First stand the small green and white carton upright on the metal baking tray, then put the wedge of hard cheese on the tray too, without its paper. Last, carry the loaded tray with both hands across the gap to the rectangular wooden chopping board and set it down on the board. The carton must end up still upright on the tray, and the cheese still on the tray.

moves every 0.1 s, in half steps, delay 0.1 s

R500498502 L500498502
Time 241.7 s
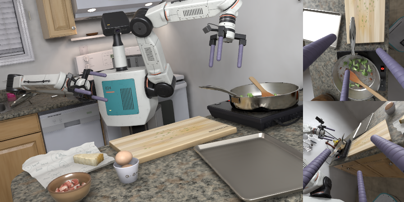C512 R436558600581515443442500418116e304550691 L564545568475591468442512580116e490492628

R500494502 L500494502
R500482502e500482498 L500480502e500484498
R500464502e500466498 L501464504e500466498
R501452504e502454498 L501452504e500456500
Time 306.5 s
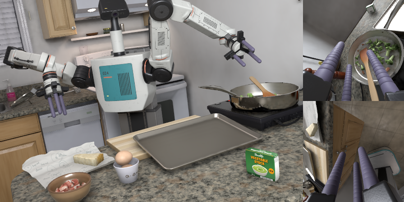C512 R387580593519590460402522502040e310513691 L601546593520539410414551503068e508478616

L454472408510498496500e389548464
L450480409510498496500e393554469
L448488409510496496500e399560476
L446490410510496496500e404562482
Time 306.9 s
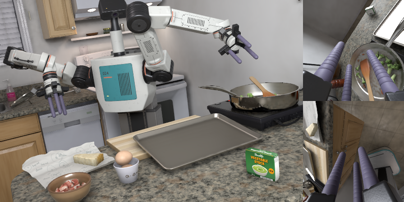C512 R387579593519590460402522502040e310513691 L590539570523547415415553506068e478491607

L444490410510498496500e413564488
L447490412510498496500e424562492
L449494415508496497500e436562492
L454496416508496497500e446578479
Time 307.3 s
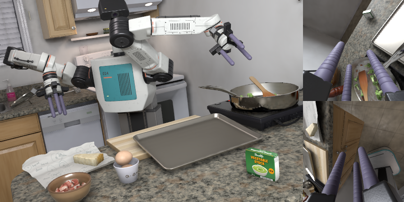C512 R387580593519590460402522502040e310513691 L579538552526552419417555508068e465502605

L458502416510496496500e461590470
L461510413510498496500e471586472
L464518409508498497500e482570479
L468526406510496496500e489556484
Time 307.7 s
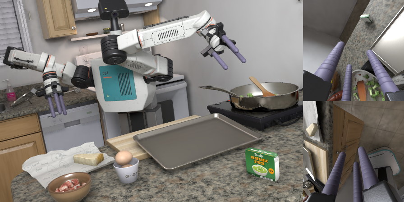C512 R387580593519590460402522502040e310513692 L569539533530557424418556510068e456519600

L474536407510496496500e497550482
L479542408510496496500e507550479
L483550410510498496500e514550475
L487554411510498496500e518548475
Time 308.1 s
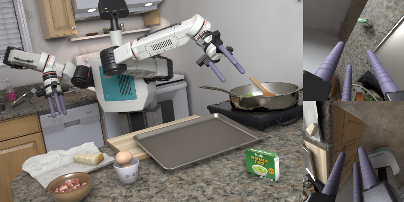C512 R387580593519590460402522502040e310513692 L562548509534563430419557512068e456533595

L489556411508496497500e524544474
L491556410508496497500e530546473
L489554413510498496500e538542471
L489554413510498496500e546538470
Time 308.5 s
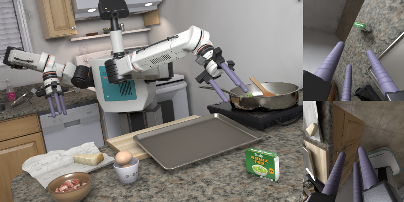C512 R387579593519590460402522502040e310513692 L559559491537567435420558514068e460540591

L490552415508496497500e550534471
L492550418508496497500e560530470
L493546424508498499500e566528473
L493542432506498499500
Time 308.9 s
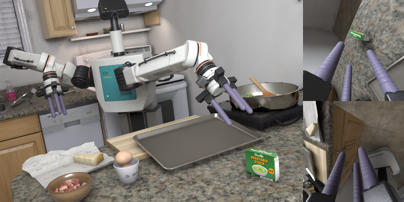C512 R387580593519590460402522502040e310513692 L556572472540571442421559516068e471547584

L494534442506498497500
L497524458504500497500
L500512476502500500500
L500502490
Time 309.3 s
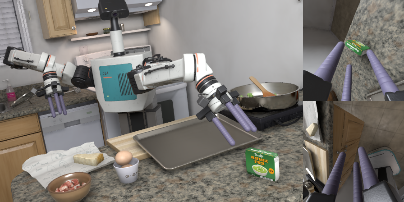C512 R387580593519590460402522502040e310513692 L554581458543573446422559518068e484550580

hold
hold
hold
hold
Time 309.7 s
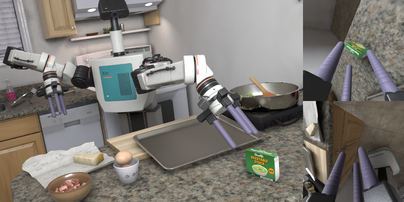C512 R387579593519590460402522502040e310513692 L554581456542573447421559518068e487550579

hold
L501496504
hold
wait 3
L502496502e506486501
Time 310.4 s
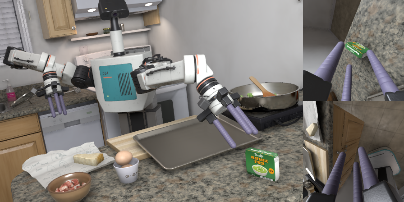C512 R387580593519590460402522502040e310513692 L554581457542573446421559518068e486549579

Le506476501
L501496504e504476501
L499498504e504476501
Le505474503
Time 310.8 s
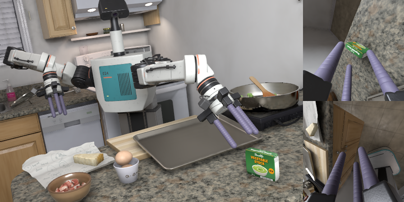C512 R387580593519590460402522502040e310513692 L555581456542573446421559519068e486545580

Le507476503
Le511474502
Le512476502
Le512480502
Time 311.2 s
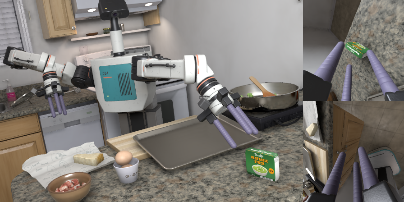C512 R387580593519590460402522502040e310513692 L554581456542573446421559519068e487537581

Le512480502
Le514480502
Le514482502
Le516484501
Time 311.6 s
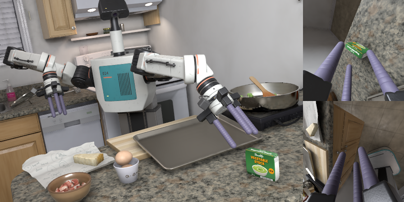C512 R387579593519590460402522502040e310513692 L554581456542573446421559519068e489531581

Le516484501
Le517484503
Le519484503
Le520488501
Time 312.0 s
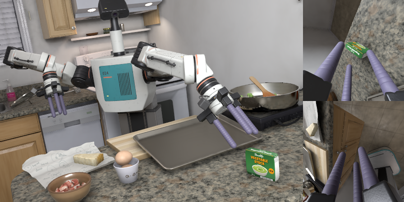C512 R387580593519590460402522502040e310513692 L554581456542573446421559519068e491527582

hold
hold
hold
L502508500
L507520495500502500500
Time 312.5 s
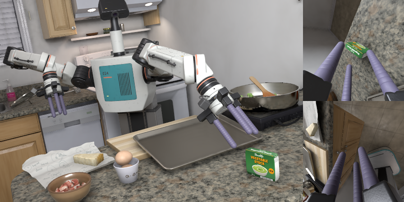C512 R387579593519590460402522502040e310513692 L554581456542573446421559519068e493525582

L516540485
L521556478500502500500
L523560478500504500500
L519550481
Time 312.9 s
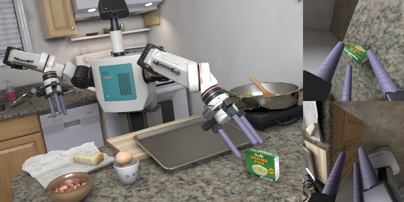C512 R387579593519590460402522502040e310513692 L558591452542574446422559520068e501535579

L514536488498502500500
L509524492498502500496
L504510499
L501502504500500500481
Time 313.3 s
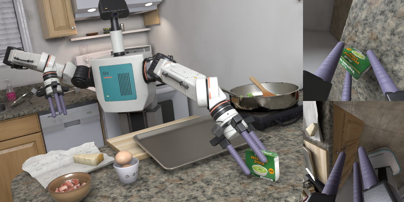C512 R387579593519590460402522502040e310513692 L561599449541573446422559521068e506542578

L501496506
L503496508500500500491
hold
L501496506
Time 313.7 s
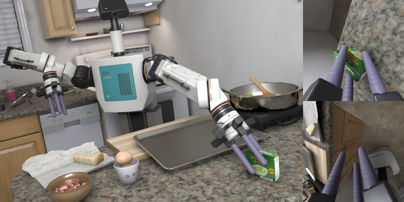C512 R387579593519590460402522502040e310513692 L561600449541573446422559521041e506542578

hold
L501498506498500500494
hold
L499498504
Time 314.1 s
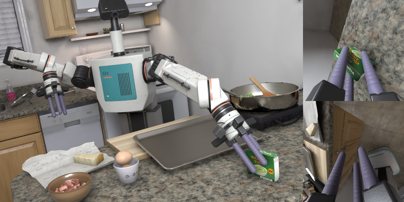C512 R387579593519590460402522502040e310513692 L562599449541573445422559521037e506541578

L499498504
L499492504
L499484504
L499468508
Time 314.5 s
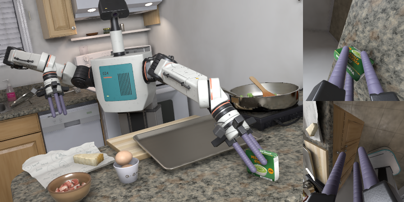C512 R387580593519590460402522502040e310513692 L561598449541573445422559521037e506541578

L498450514
L495438519
L492434526
L494446523
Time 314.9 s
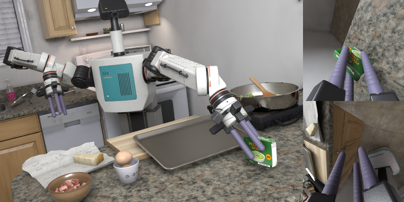C512 R387579593519590460402522502040e310513692 L561589452540573445422559521037e503534579

L497462517
L500482510
hold
L501496504
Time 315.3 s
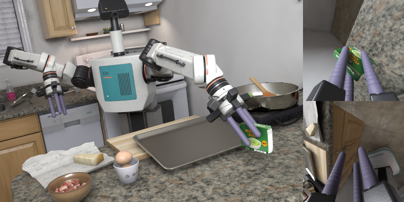C512 R387580593519590460402522502040e310513692 L560582454541573445422559521037e500526581

hold
hold
hold
L499498504
hold
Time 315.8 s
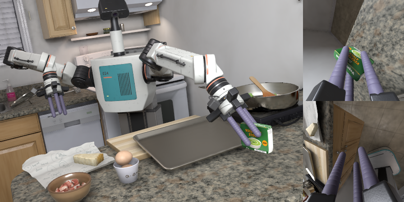C512 R387579593519590460402522502040e310513692 L560582454541573445422559520037e499526581

hold
L499496504
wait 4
Le512500498
Le518494501
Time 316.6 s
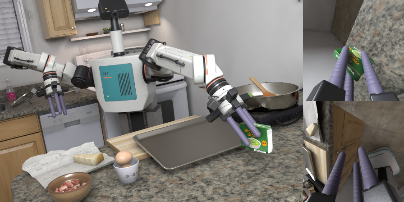C512 R387579593519590460402522502040e310513692 L560582454541573445422559520037e500526581

hold
Le514500500
Le516498499
L493496509
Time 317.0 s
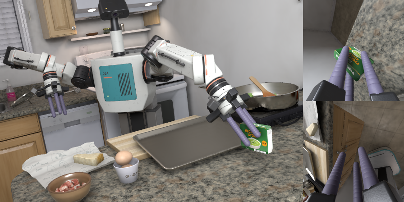C512 R387579593519590460402522502040e310513692 L560582454541573445422559520037e503523582

L483496519502502500500
L463496535502504500500
L447496547502506502500
L433496560505506503500
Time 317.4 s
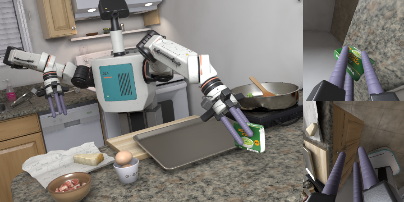C512 R387580592519590460402522502040e310513692 L555582459539574445422558523037e498518585

L426498569507506503500
L423498572507508503500e449444545
L422498570507508503500e455448548
L424498569507506505500
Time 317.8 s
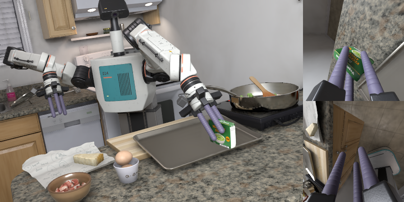C512 R387580593519590460402522502040e310513692 L538582473535576446423556529037e485504595

L424500569507506505500
L423500572507508503500
L422500570507508503500e466464550
L422500570507508505500
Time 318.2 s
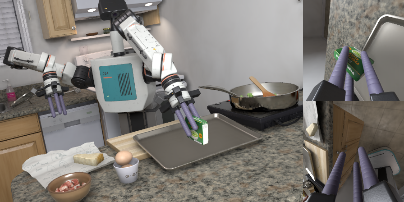C512 R387580593519590460402522502040e310513692 L522582489530579447423553536037e475493607

L426500567507508505500
L442518556
L462540539505502503500
L479548520
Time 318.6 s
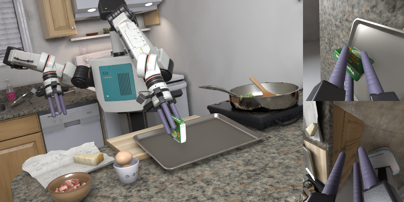C512 R387579593519590460402522502040e310513692 L507585502526581448424550541037e468487618

L493542509502502502500
L501530506
L501520506
L501510504
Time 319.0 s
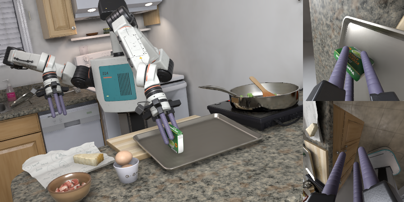C512 R387580593519590460402522502040e310513692 L505594504525582449424549542037e467489617

L500502502500500500520
hold
hold
hold
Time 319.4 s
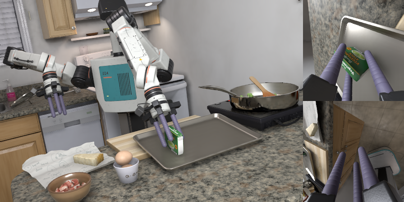C512 R387580593519590460402522502040e310513692 L505595504525582449424549542057e467489616

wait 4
L504500501
hold
hold
hold
L501486504
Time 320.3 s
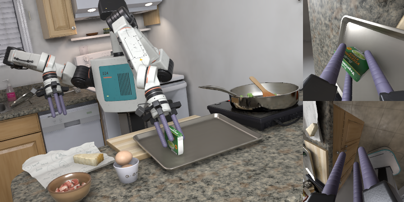C512 R387580593519590460402522502040e310513692 L506595504525582449424549542057e467489616

L499472506
L498448512e506478523
L492430515e516466534
L479430518502508500500
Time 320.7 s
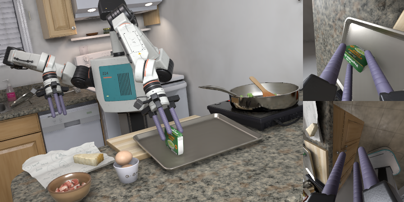C512 R387580593519590460402522502040e310513692 L505587505525582449424549542057e468486620

L464446516506516497503
L455474510510524496500
L448496505512530496504
L444508503512532496500
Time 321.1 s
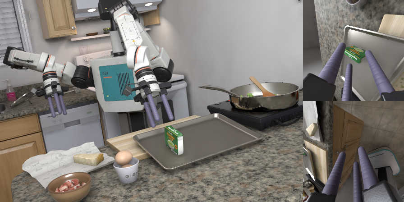C512 R387579593519590460402522502040e310513692 L496578508519584450432548555063e471480627

L442512506513532496500
L442510506513534496500
L442510506512534496503
L442512508512532496500
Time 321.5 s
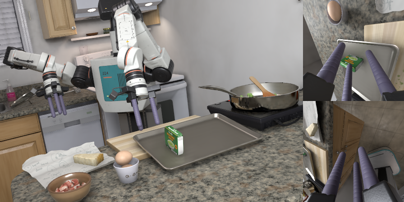C512 R387580593519590460402522502040e310513692 L483580508511588454450545575066e474479626

L442512506512532496500
L442510506512534496500
L442510506513534496504
L442510508513532496500
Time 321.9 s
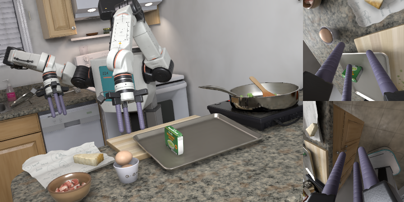C512 R387580593519590460402522502040e310513692 L470583510504592461473539588069e477479623

L442510508512532496500e515514471
L442512508512534496500
L444510507512534496504
L444510507512532496500
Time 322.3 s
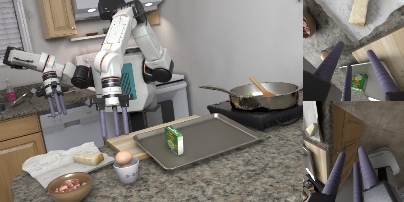C512 R387580593519590460402522502040e310513692 L457586511499595469498530595073e480482618

L442510508512532496500
L442512508513534496500
L444510507513534496504
L444510507512532496500
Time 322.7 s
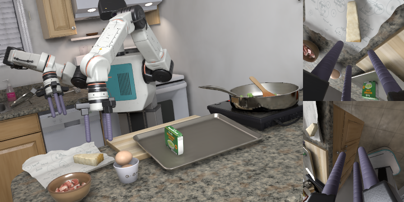C512 R387580593519590460402522502040e310513692 L442589512496598481526519595078e479489610

L446510507512532496500
L451508508512530496500
L457508507510526498500
L470506505506518499500
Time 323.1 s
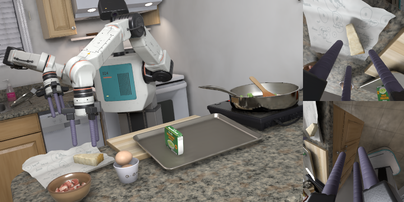C512 R387580593519590460402522502040e310513692 L432591513496599490545511588078e476494605

L484502503504512499500
L492498503
hold
hold
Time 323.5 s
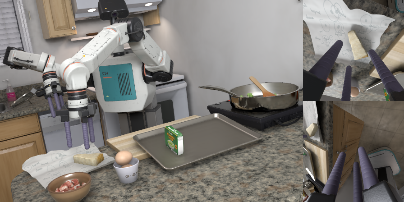C512 R387580593519590460402522502040e310513692 L428592514496600493552509585078e475498602

hold
L502512502
L504528499
L504544499500502500500
L504552499
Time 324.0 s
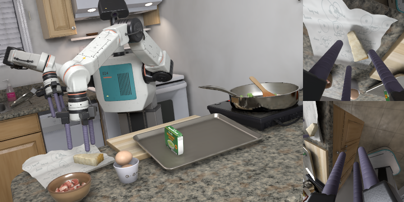C512 R387580593519590460402522502040e310513692 L428596514496600493552508585078e474500601

L504546499
L504532499
L502516502
hold
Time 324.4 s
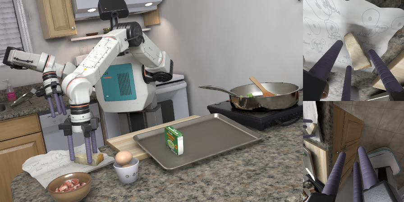C512 R387580593519590460402522502040e310513692 L428605513496600493553508585078e473503599

hold
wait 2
L504498501500500500488
L505498503
L505500503500500500482
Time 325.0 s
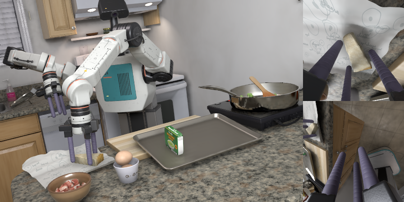C512 R387580593519590460402522502040e310513692 L428606513496600493553509585078e473503599

hold
L503500504498500500490
L503500504498500500490
L503498504500500500500
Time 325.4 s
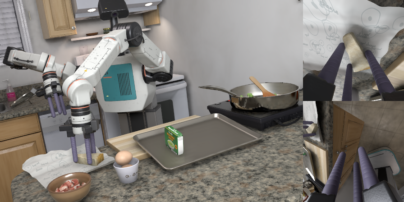C512 R387580593519590460402522502040e310513692 L428606514496600492553509584061e473503599

L504488501
L504472499
L502450502
L501436504
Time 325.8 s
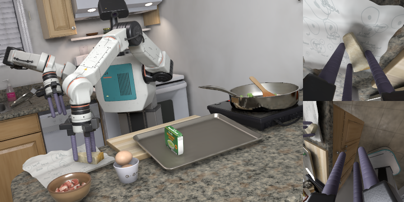C512 R387580593519590460402522502040e310513692 L429602514496600492553509585060e474501601

L502444502
L502464502
L502484502500500500504
hold
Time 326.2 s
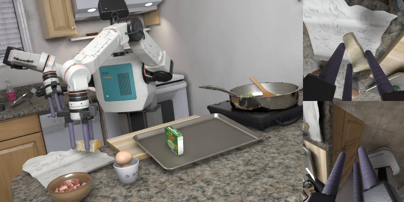C512 R387579593519590460402522502040e310513692 L428592514496600492553509584060e475498603

hold
hold
hold
L502496502
hold
